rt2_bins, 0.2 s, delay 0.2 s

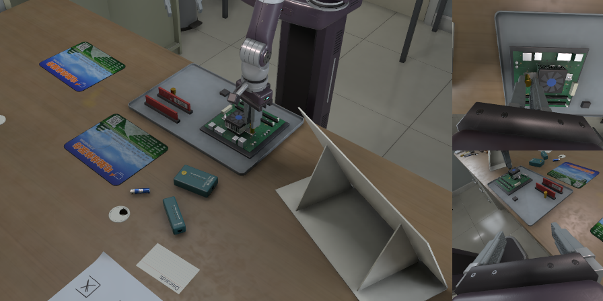R 275 -222 157, 40 70 -59, 88 -48 2, 94. L 460 266 79, 0 0 -100, -7 -100 0, 14. Base. Camera 1269 980 1002, -51 -51 -69, -71 70 0

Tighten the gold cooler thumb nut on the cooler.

0 128 128 128 128 128 128 0 128 128 128 128 128 40 235 128 128 128
